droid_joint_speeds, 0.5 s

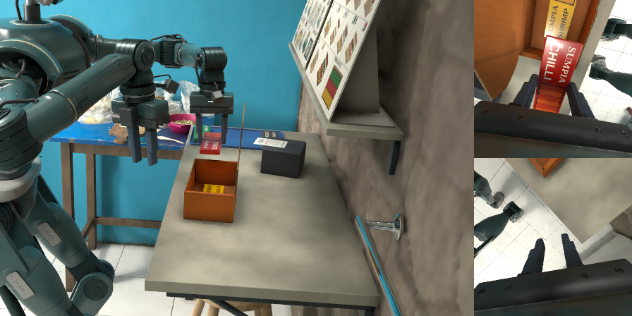R joints 72 79 -49 133 -82 107 -2, 323 -313 184, 11 -2 -99, 82 -56 10, 30. L joints 88 15 -82 88 -95 97 -23, 471 11 122, 5 0 -100, -99 9 -5, 51. Torso joints 383. Base. Camera 413 -1416 603, 8 93 -35, 100 -6 7

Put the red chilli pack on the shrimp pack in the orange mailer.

[0.00, 0.00, 0.00, 0.00, 0.00, 0.00, 0.00, 0.73, 0.01, -0.65, -0.06, -0.60, -0.05, -0.08, 0.04, 0.55, 0.000, 0.000, 0.000, 0.000]
